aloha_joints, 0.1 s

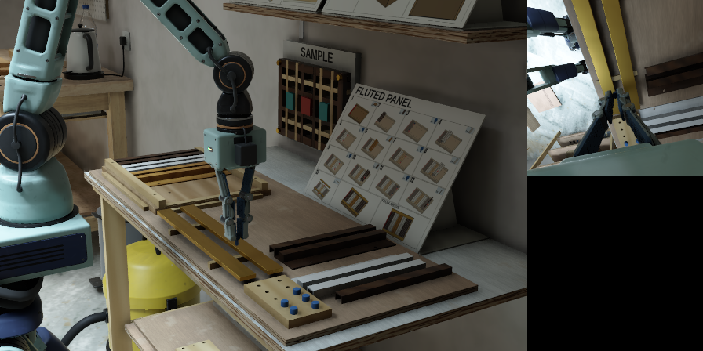R joints 33 10 0 126 -1 43 -122, 336 -199 951, 0 -1 -100, 100 0 0, 10. Torso joints 339. Base. Camera -220 -1288 1418, 47 83 -29, 87 -49 0
[0.571, 0.181, 0.002, 2.205, -0.014, 0.749, -2.128, 0.08, 0.339, 0.000, 0.000, 0.000]

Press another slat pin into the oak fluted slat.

[0.481, 0.136, 0.049, 2.265, -0.015, 0.740, -1.992, 0.00, 0.339, 0.000, 0.000, 0.000]
